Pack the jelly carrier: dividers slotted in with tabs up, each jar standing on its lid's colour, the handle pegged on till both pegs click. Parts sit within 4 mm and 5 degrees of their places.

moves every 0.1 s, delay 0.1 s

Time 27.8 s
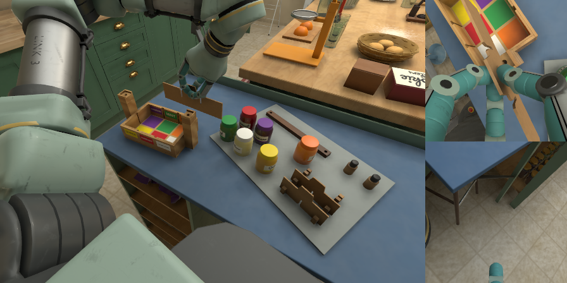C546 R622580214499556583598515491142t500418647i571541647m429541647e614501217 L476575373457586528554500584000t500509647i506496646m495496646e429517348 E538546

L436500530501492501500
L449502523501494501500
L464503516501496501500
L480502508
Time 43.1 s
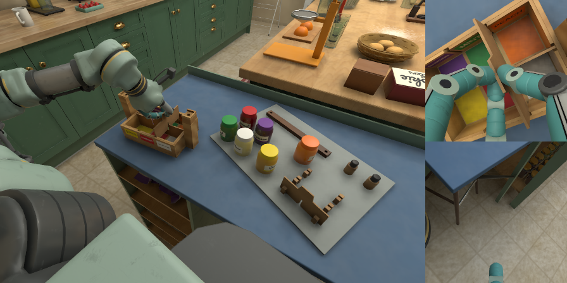C546 R622580215499556583598515491142t500418647i571541647m429541647e614501218 L459604381523587543589499454000t500509646i505496645m495497646e383557323 E538546

L499521499
L500513499
hold
hold
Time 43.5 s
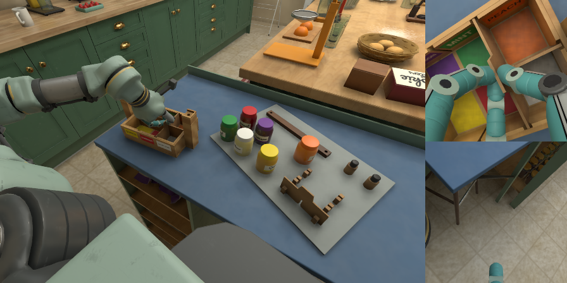C546 R622580215499556583598515491142t500418647i571541647m429541647e614501218 L458610381523587543589499454000t500509646i505496645m495497646e383558323 E538546

Lt501480487
hold
Lt501484491i482511487m516513487
Lt500495497i494504496m505505496
L500498499t500501500i501500500m499500500
L500497499t500502500i502499500m498499500
L500494499t500503500i503499500m497499500
L500484499t500504500i503498500m496498500
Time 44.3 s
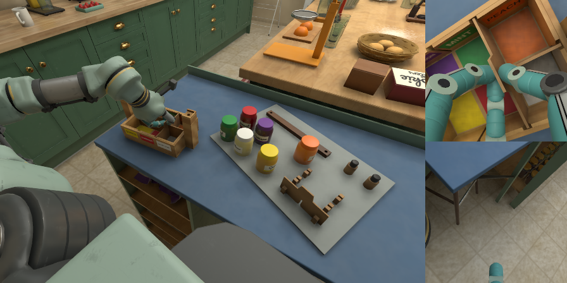C546 R622580215499556583598515491142t500418647i571541647m429541647e614501218 L459610381523587543589499454003t500512646i507495646m493495646e383558323 E538546

L502472498500499500500t500509500i509495500m490495500
L508456494498498499500t500506500m490495500
L516447488495496498500i507497501m493496500
L530447479490492496500
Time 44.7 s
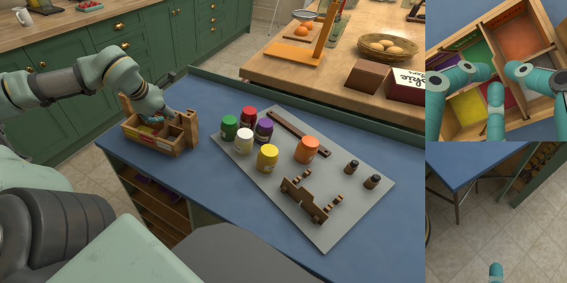C546 R622580215499556583598515491142t500418647i571541647m429541647e614501218 L460600380523588542589498455020t500520646i515491645m484491646e384555325 E538546

L543455471485489494500m500500501
L555470464482486494500
L560483460480484494500e542460536
L562493457479483494500e549463535
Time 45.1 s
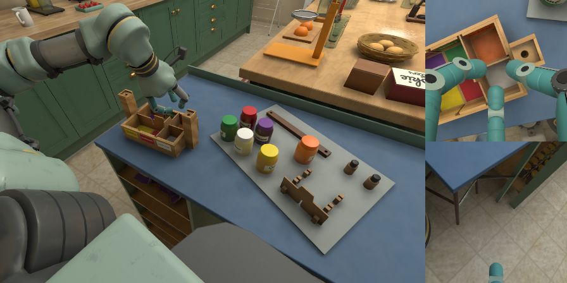C546 R622580215499556583598515491142t500418647i571541647m429541647e614501218 L474587370524592530594486468023t500520646i517491646m483490647e396544336 E538546

L562497457478482495500e551465532
L562499457478482495500
L563499457478482496500
L563499457478482497500
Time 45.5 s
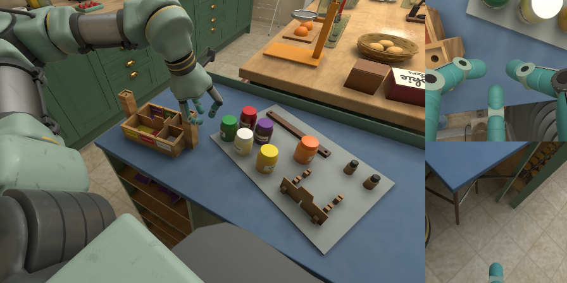C546 R622580215499556583598515491142t500418647i571541647m429541647e614501218 L493586357524596513597477490023t500520646i517491646m483490647e409535344 E538546

L563499457478482498500
L562499458478482499500
L562499458478482500500e564498517
L562499458478483501500
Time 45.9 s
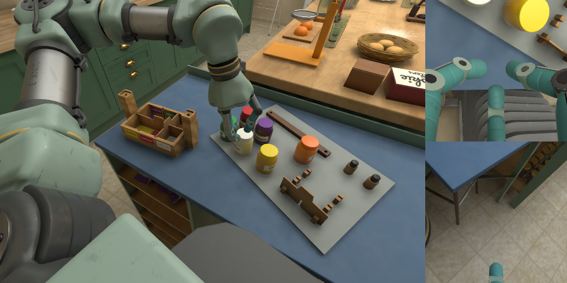C546 R622580215499556583598515491142t500418647i571541647m429541647e614501217 L517586339525596491595477521022t500520646i517491646m484490647e435531354 E538546

L562499457478483502500
L561503458478483503500
L559509459478483503500
L550523466482486503500
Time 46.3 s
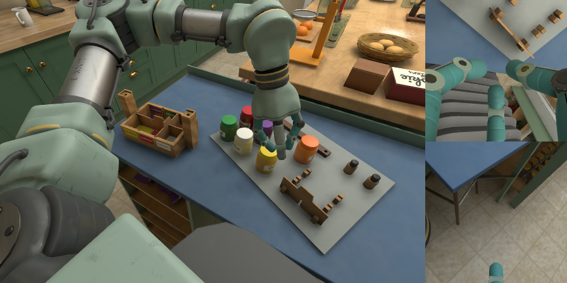C546 R622580214499556583598515491142t500418647i571541647m429541647e613501217 L539586324526592471589489544022t500520646i517491646m484490647e457534357 E538546

L538534474486490503500
L521537484492494502500
L509531492
L501518497
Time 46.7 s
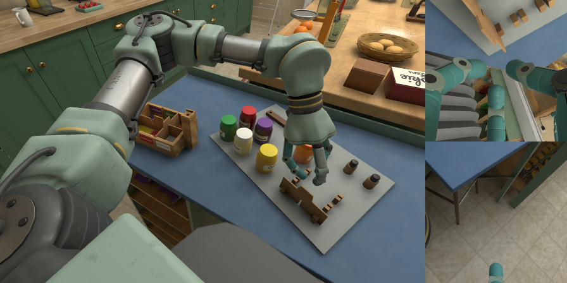C546 R621580214499556583598515491142t500418647i571541647m429541647e613501217 L551597315526588460583500555022t500520646i517491646m484490647e468543357 E538546

L499508499
L499501500500500499500
hold
hold
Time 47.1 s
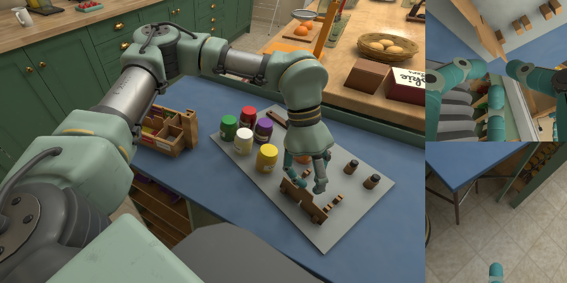C546 R621580214499556583598515491142t500418647i571541647m429541647e613501217 L552601315527588460583500556022t500520646i517491646m484490647e469545357 E538546

hold
hold
L497499500
hold
hold
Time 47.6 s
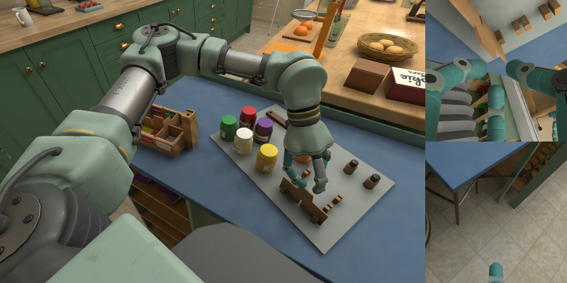C546 R622580214499556583598515491142t500418647i571541647m429541647e613501217 L552601315527588460583500556022t500520646i517491646m484490647e468545357 E538546

hold
hold
L498509500
L498519500
L498526500e503512500
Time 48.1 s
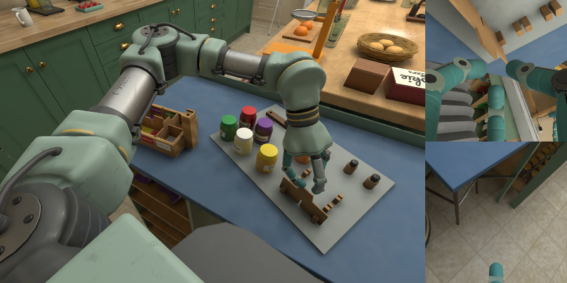C546 R622580214499556583598515491142t500418647i571541647m429541647e613501217 L551602315527588460583500556022t500520646i517491646m484490647e468545358 E538546

L499524500e504513500
L499516499e502507500
Le502505500
hold
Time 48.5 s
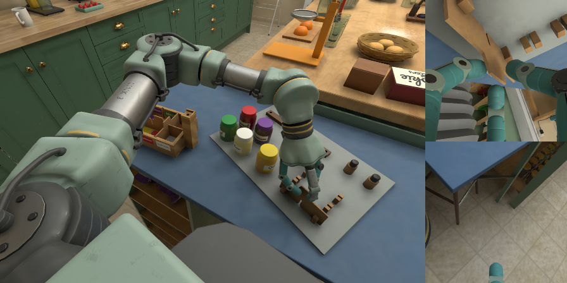C546 R622580214499556583598515491142t500418647i571541647m429541647e613501217 L551610315527588460583500556022t500520646i517491646m484490647e468550358 E538546

hold
L499498500
Lt500497501i497502501m504502500
Lt500496501i496502501m505503500
Lt500496500i496502500
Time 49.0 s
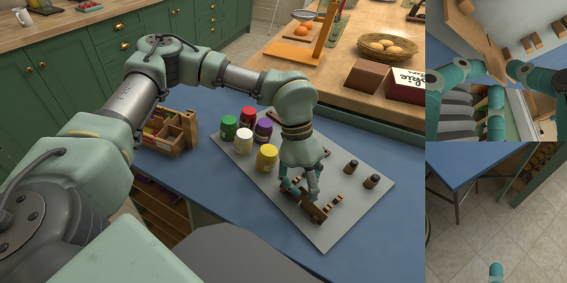C546 R622580214499556583598515491142t500418647i571541647m429541647e613501217 L551610315527588460583500556020t500518647i516491647m485491647e468550358 E538546

Lt500494500i494503500m505503500
Lt500494500i494503500m505503500
Li495503500m505503500
Lt500494500i494503499m505503499
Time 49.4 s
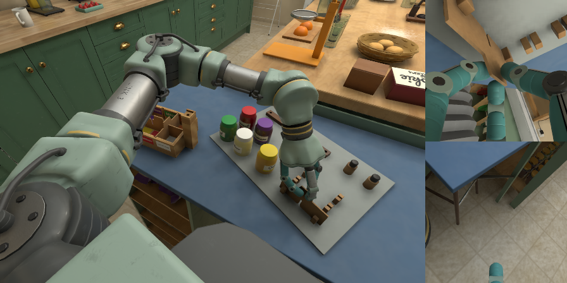C546 R622580214499556583598515491142t500418647i571541647m429541647e613501217 L551610315527588460583500556007t500512647i510494648m490494647e468550358 E538546

Lt500499499i494504499m501501499
Lt500491495i489507493m510507493
Lt500484490i481512486m519512486
L499497500t500478486i476515479m526516479
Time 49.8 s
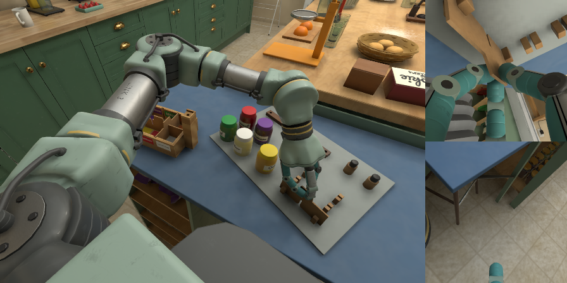C546 R622580214499556583598515491142t500418647i571541647m429541647e613501217 L551610315527588460583500556001t500510647i506496647m493496646e468550358 E538546

L499487499i478515481m524515481
L499473500t500479487i477514480m524514480
L498454500
L497440501500499500500
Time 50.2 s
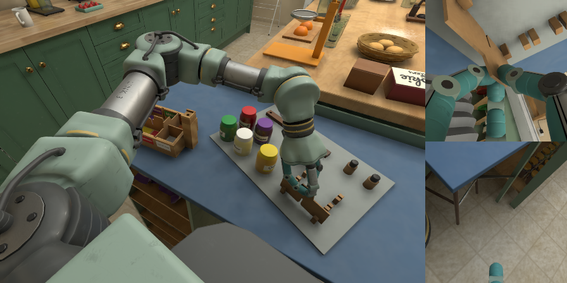C546 R622580214499556583598515491142t500418647i571541647m429541647e613501217 L551607315527588460583500556000t500509646i505496646m494496645e468548358 E538546

L491430504500496502500t500480488m524514481
L483429510501491504500
L468437520502484507500
L454451528503477509500
